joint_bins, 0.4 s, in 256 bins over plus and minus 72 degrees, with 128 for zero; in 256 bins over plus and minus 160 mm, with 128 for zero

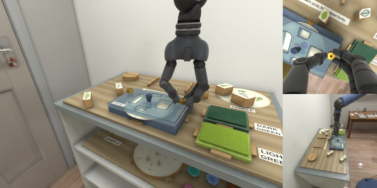R joints 123 56 -132 110 -71 12 -158, 698 -442 74, 0 0 -100, 45 -89 0, 11, tips 0 -17 175, 15 16 176, -15 17 176. Torso joints 612. Camera 321 -587 276, 70 57 -43, 61 -79 -5

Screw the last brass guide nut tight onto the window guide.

125 129 132 127 125 127 199 0 128 129 127 128 128 128 128 127 128 127
